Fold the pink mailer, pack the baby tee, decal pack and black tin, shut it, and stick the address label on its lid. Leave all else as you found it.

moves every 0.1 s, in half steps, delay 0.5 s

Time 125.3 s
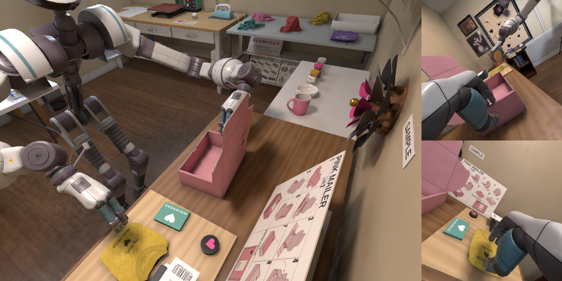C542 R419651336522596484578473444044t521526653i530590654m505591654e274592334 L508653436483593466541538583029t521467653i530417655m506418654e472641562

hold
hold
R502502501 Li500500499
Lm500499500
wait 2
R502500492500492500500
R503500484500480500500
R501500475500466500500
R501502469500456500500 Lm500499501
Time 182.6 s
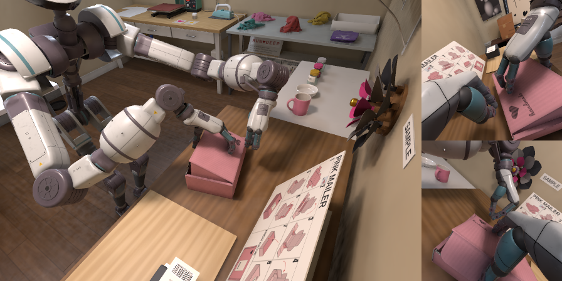C542 R492647405505600499598495479117t522487652i530625655m506625654e373641359 L528646407486599503522500598000t520448652i531435655m505436654e484620518

R511504497502496509500e517484499 L493520494t501499499
R516508496502498509500t498506502i501497501m501499501 L495518496
R516512494
R514514494500498506500t498504501i501500500 Li500498501
R512514495500500506500 Lt501499500
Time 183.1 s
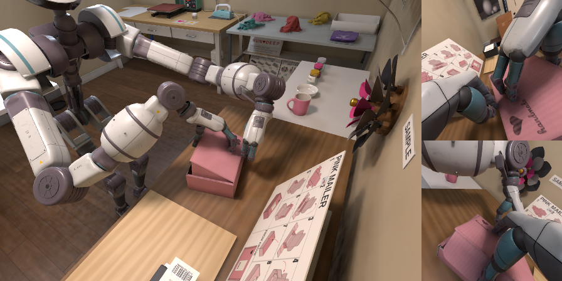C542 R493646406500600500599500487116t522488652i529624654m505625654e375639359 L524653400486599503523500597000t520449652i531437654m506436654e482623513

Rt498512503i501497501m500499500 Li501498501
R507512496
hold
Rt498511503
Rt498509502i500499500
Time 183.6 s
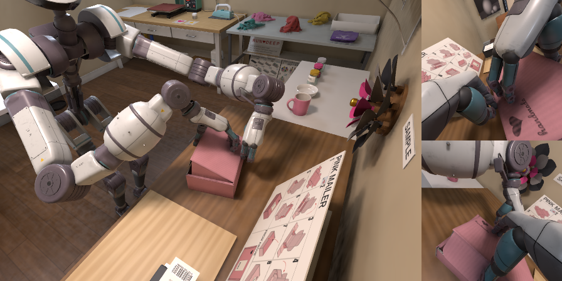C542 R495646406497600500599503489118t524484651i529622655m506623655e378636359 L524654399487599503523500597000t519450652i530437654m506437654e482624513

Rt498508502
R507512496t498507502i501500500m500501500
Ri500501500
R510512495t498507502 L494508500
R514510494
R517510493501498504500t498509503 L492508500t501499499
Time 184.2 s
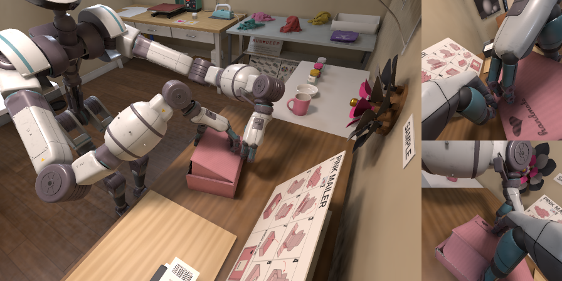C542 R495646406497600500599503488116t524485651i530622655m506623655e378636359 L524654399487599503523500597000t519450652i531437654m506437654e482624513

R517508491
R517510491 L490508499
R515510492t497517506i500498501m500499500
Rt497522507i500496501m500498500
R512512493t497527508i500494501m500497500
